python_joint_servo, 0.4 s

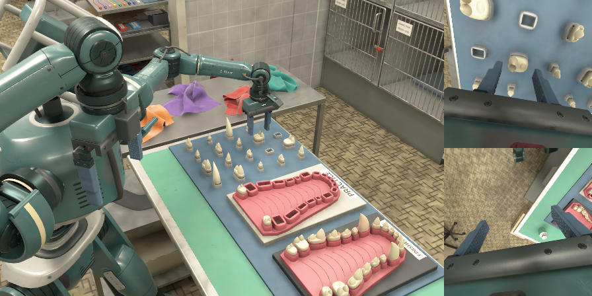R joints 164 38 -116 97 -33 109 -125, 299 -186 477, 0 0 -100, 0 100 0, 110. L joints 103 100 -111 82 -91 81 -61, 294 647 64, 1 0 -100, -69 -73 -1, 54. Torso joints 395. Base. Camera 654 -656 910, -29 77 -57, 94 35 -1
right.servo_j([2.855, 0.669, -2.019, 1.686, -0.573, 1.901, -2.184])
right.gripper.move(0.110)
left.servo_j([1.794, 1.749, -1.930, 1.432, -1.590, 1.421, -1.064])
left.gripper.move(0.054)
torso.move(0.395)
base.move(0.000, 0.000, 0.000)

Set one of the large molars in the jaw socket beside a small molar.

left.servo_j([1.768, 1.730, -1.962, 1.418, -1.579, 1.371, -1.060])
